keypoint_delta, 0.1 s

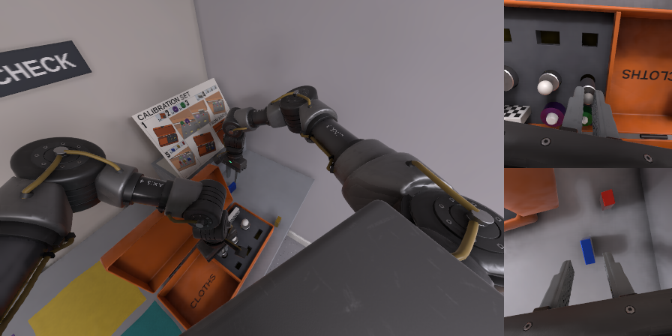R -92 617 495, -12 98 -17, -80 0 60, 40. L -100 606 174, -1 100 0, -69 0 -72, 12. Base. Head -30 48. Camera 708, 0 74 67, 100 0 0

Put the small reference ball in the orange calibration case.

R500500500 L500505499509500509492500491 B500500500
